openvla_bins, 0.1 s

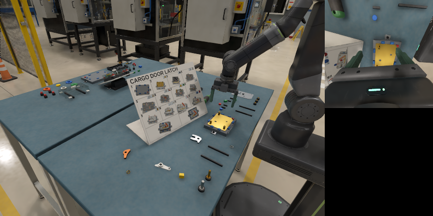R 312 -31 946, -3 86 51, 89 26 -39, 99. Base. Camera 553, 2 -86 -52

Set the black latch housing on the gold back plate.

129 117 146 129 116 120 236 128 128 128
